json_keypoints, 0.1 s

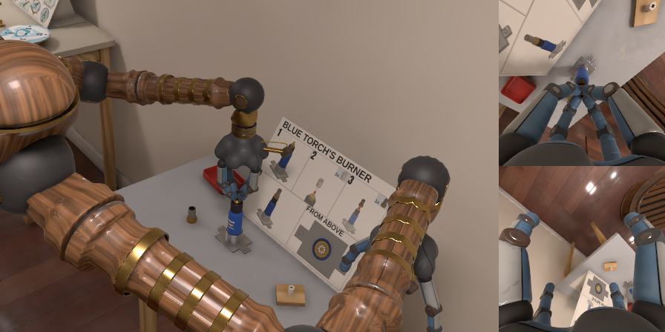R 635 -508 267, 0 0 -100, 0 100 0, 195, tips 0 -110 179, 109 0 179, 0 109 179, -109 0 179. L 681 10 167, 0 0 -100, -3 -100 0, 9, tips 0 14 179, 14 0 179, -1 -15 180, -15 0 179. Base. Camera -116 -928 1107, 54 62 -57, 78 -61 8
{"right": {"points": [635.4, -507.8, 386.5, 635.1, -615.5, 266.5, 635.1, -400.1, 266.6], "thumb": [0.0, -109.6, 178.9], "index": [109.4, 0.0, 179.0], "middle": [0.0, 109.4, 179.0], "ring": [-109.4, 0.0, 179.0]}, "left": {"points": [680.4, 10.2, 287.1, 680.3, -4.5, 167.1, 681.3, 24.7, 167.1], "thumb": [0.0, 14.0, 178.5], "index": [14.2, -0.2, 179.1], "middle": [-0.8, -14.9, 179.6], "ring": [-14.6, 0.3, 179.1]}, "base": [0.0, 0.0, 0.000]}

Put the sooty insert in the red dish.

{"right": {"points": [635.4, -508.1, 386.6, 635.1, -615.7, 266.4, 635.1, -400.3, 266.7]}, "left": {"points": [680.3, 9.9, 287.3, 680.4, -0.1, 167.3, 681.0, 19.9, 167.3], "thumb": [0.0, 0.7, 171.4], "index": [-5.0, 0.0, 166.8], "middle": [-0.3, 6.3, 166.2], "ring": [5.8, -0.2, 166.8]}, "base": [0.0, -0.1, 0.000]}
